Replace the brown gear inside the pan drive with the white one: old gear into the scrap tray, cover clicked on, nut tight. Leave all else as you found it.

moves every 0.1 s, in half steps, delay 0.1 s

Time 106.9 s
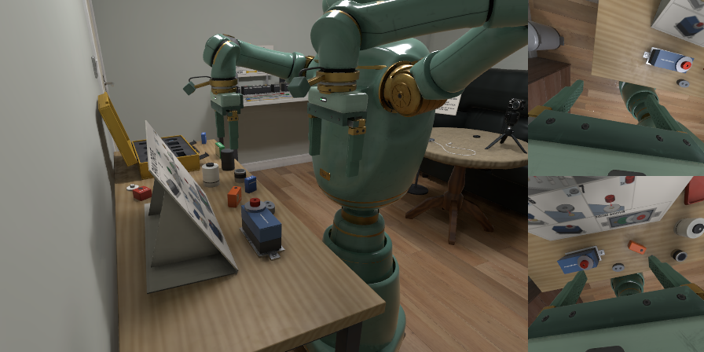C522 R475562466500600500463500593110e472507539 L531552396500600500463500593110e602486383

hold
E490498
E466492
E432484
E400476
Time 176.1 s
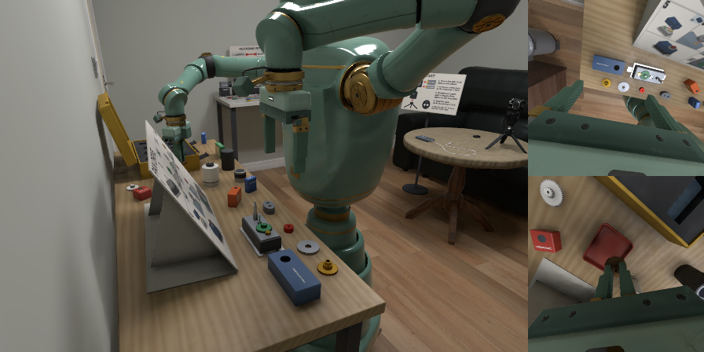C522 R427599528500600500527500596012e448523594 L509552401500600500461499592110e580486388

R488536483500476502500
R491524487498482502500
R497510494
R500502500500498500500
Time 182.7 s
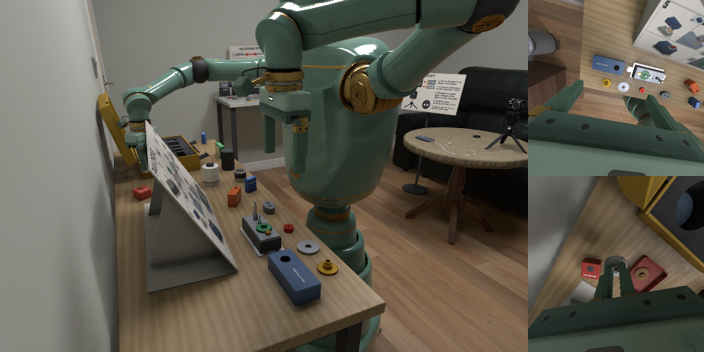C522 R402599518499600500530500595012e442524575 L509552401500600500461499592110e580486388

R554482500500518500500
R554480502500516498500
R554480502500516498500
R554482502500518498500
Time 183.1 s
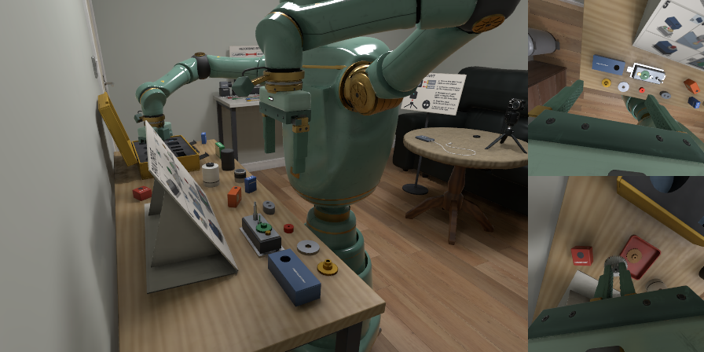C522 R413595518499600500542500591012e444521581 L509552401500600500461499592110e580486388

R554482500500518498500
R554480502500518500500
R552480501500516500500
R552482501500516498500
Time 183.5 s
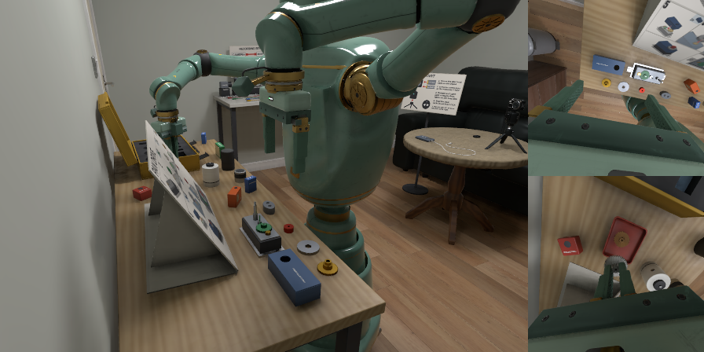C522 R425591518499600500554500584012e445519586 L509552401500600500461499592110e580486388

R552482499500518498500
R546484499500516500500
R538486502500512500500
R522492502
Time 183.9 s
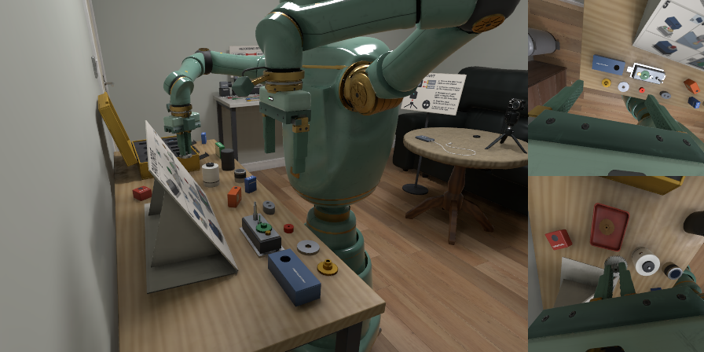C522 R436587518499600500564500577012e446518588 L509552401500600500461499592110e580486388

R508498501500502498500
hold
hold
hold
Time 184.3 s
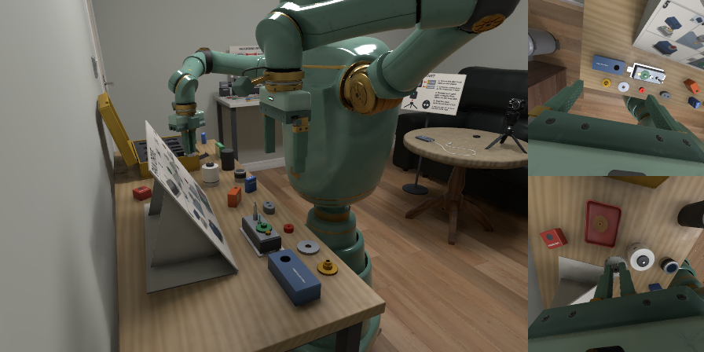C522 R439586518500600500567500575012e446518589 L509552401500600500461499592110e580486388

B499503500
B497509500
R502498498 B495515499
B493521499
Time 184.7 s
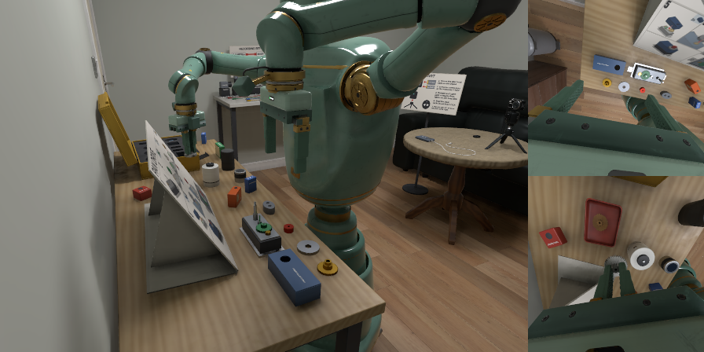C522 R440586517500600500567500575012e447518587 L510552400500600500461500592110e581486387

B491527499
B490533499
B488538498
B487541498
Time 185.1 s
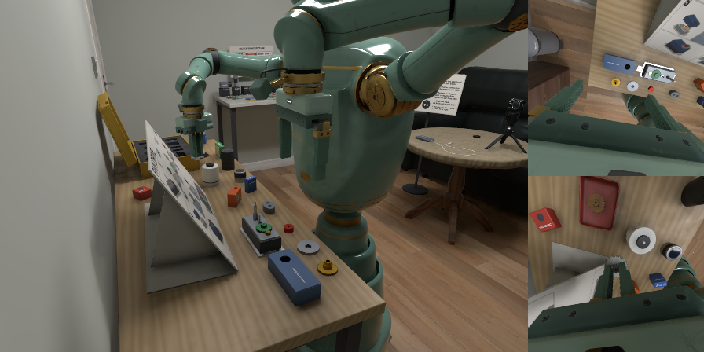C522 R448586508500600500567500574012e455518578 L518552391500600500462500592110e589486378

B486544499
B485547499
B484549498
B484549498
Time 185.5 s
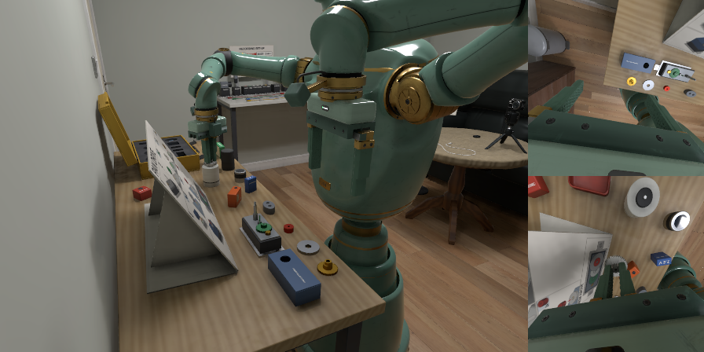C522 R460586494500600500567500574012e469518564 L530552376500600500462500593110e601486363

B485548498
B485547498
B486545498
B486543499
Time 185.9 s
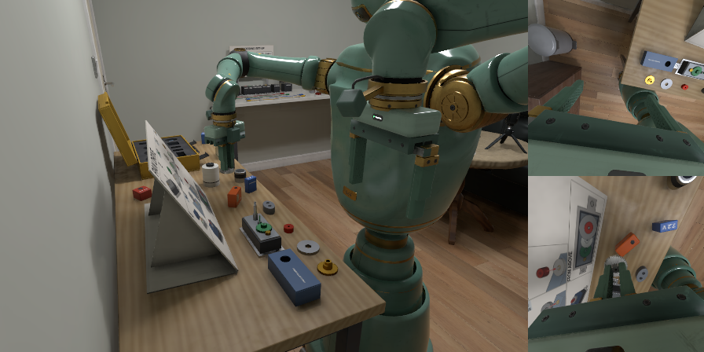C522 R475586477500600500568500574012e483518548 L544552359500600500463499593110e614486346

B488538499
B489534499
B491529499
B493523499
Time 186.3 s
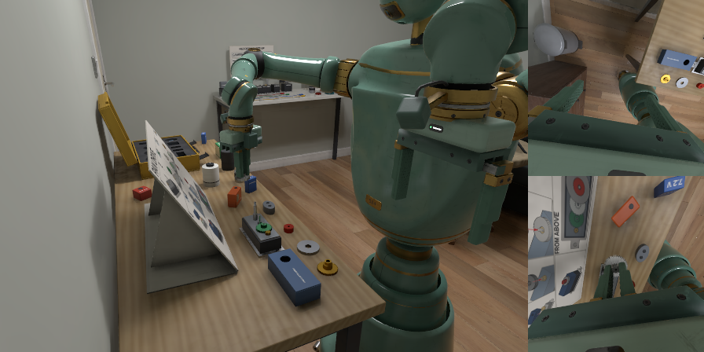C522 R486586464500600500568500573012e495518535 L555552346500600500463499593110e625486332

B495516499
B497510499
hold
hold
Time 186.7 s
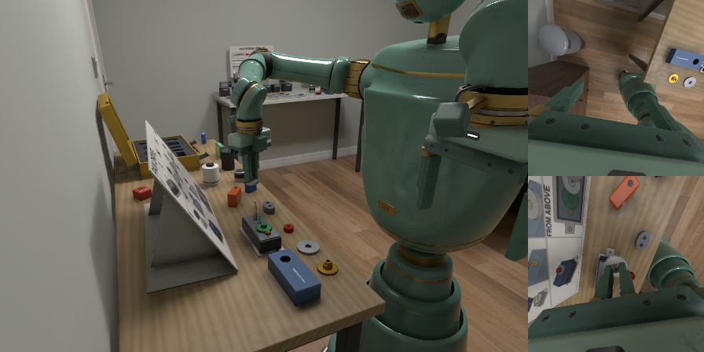C522 R491586458500600500568500573012e500518529 L560552340499600501463499593110e630486326

R500500500
R503500488500506500500
R508500475500512500500
R511502459500520500500
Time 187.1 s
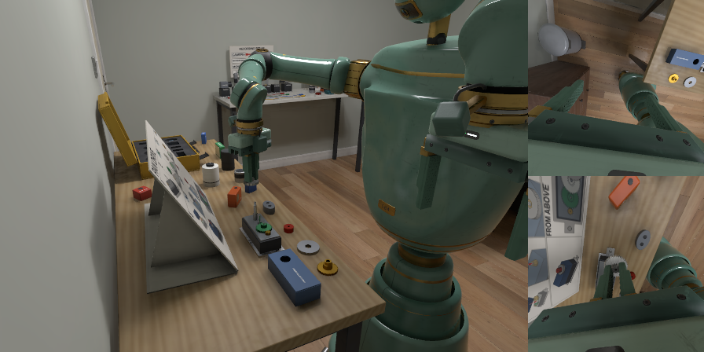C522 R491586457500600500569500572012e500518528 L559552340500600500463500593110e630486325

R512504447500526500500
R513506437498530500500
R515506437498532500500
R515508443498532500500
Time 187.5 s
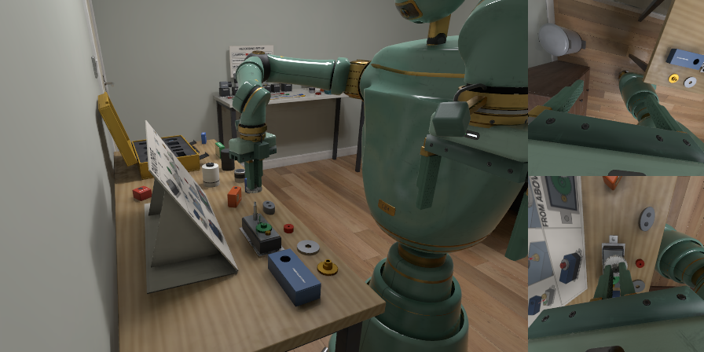C522 R494587446500600500581500558012e497519517 L559552340500600500463500593110e630486326

R512512457500532500500
R506518472500530502500
R503524486498524502500
R502528496498514500500
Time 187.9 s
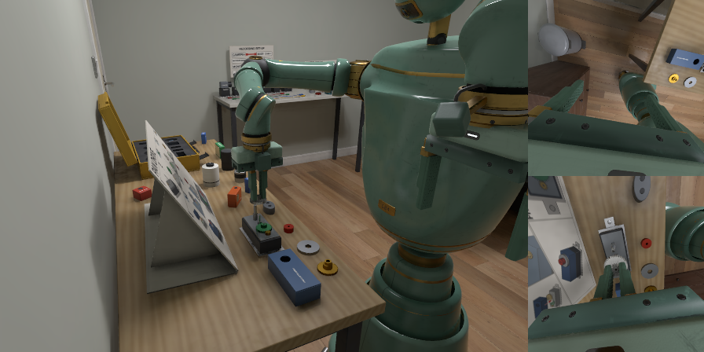C522 R496590437500600501593500537012e495522508 L559552340500600500463500593110e630486326

R500530500
R500526500
R502518500
hold
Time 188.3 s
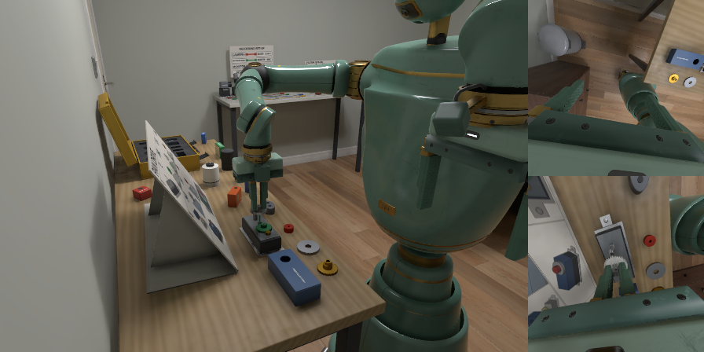C522 R496596436500600500595500531012e495527507 L559552340500600500463499593110e630486326

R500502502
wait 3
R502498500
hold
R502498498
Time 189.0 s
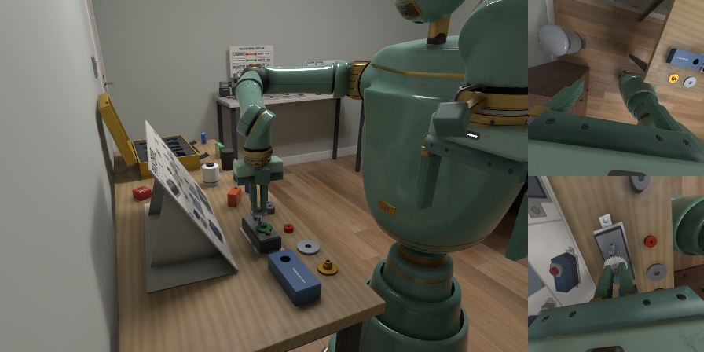C522 R496598436500600500595500531012e495527507 L559552340500600500463499593110e630486326

hold
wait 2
R502500500
R502502502
R502504502
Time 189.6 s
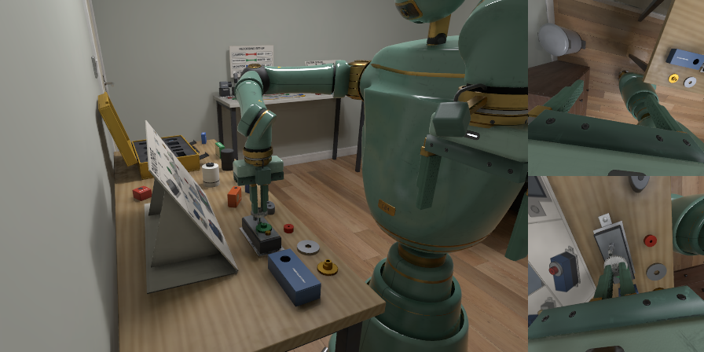C522 R496598436500600500595500531012e495527507 L559552340500600500463499593110e630486326

R502508502
R502510500
R502510500
R500510500
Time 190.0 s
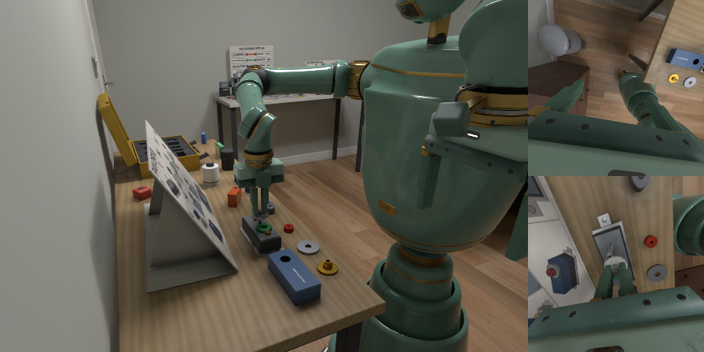C522 R497600436500600500595500531012e495528507 L559552340500600500463499593110e630486326

R500510500
R502508500
R502508500
R502508500
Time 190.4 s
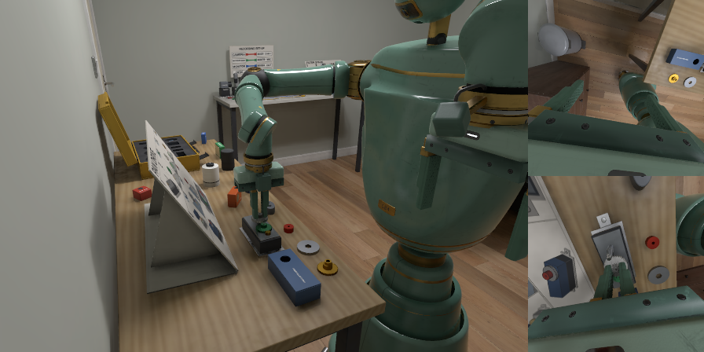C522 R497602436500600500595500531012e495530506 L559552340500600500463499593110e630486326

R500510500
hold
R500498500
hold
R502500500
hold
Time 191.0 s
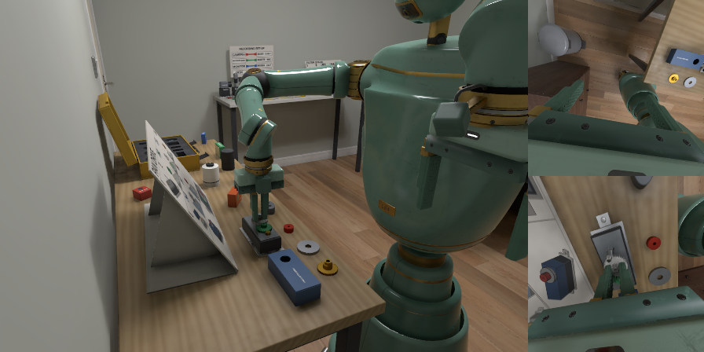C522 R496603436500600500595500531012e495530506 L559552340500600500463499593110e630486326

hold
hold
R502500500500500500526
hold
hold
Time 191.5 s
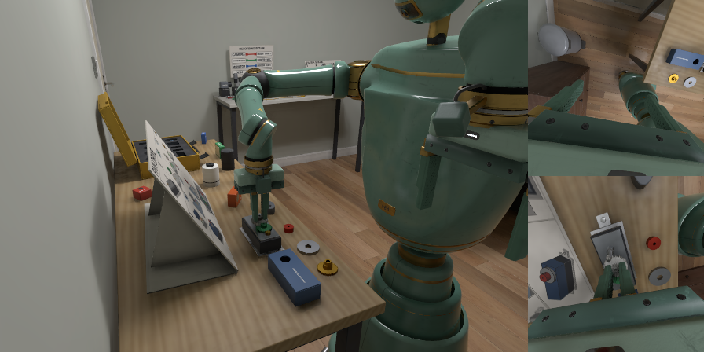C522 R497603436500600500595500531014e495530506 L559552340500600500463499593110e630486326

hold
hold
R500484502
R500464502500498500500
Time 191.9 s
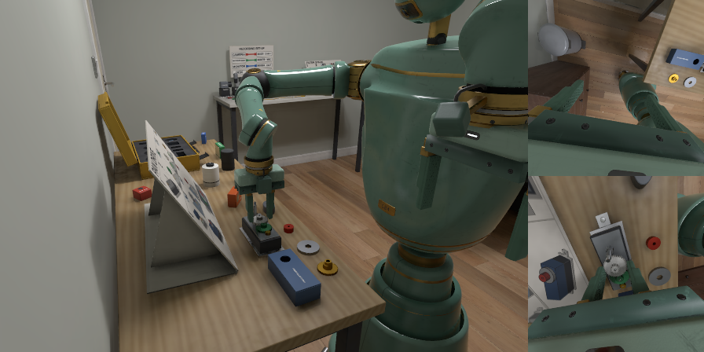C522 R497603436500600500595500531038e495531506 L559552340500600500463499593110e630486326

R509444493
R524430482500498500500
R545442464
R569472446500496500500
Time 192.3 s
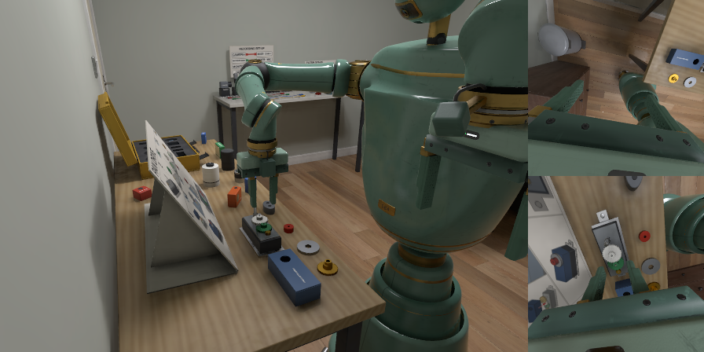C522 R500590433500600499595501532038e495524505 L559552340500600500463500593110e630486326

R580492434
R584498431
R584500431500498498500
R584500433500496498500
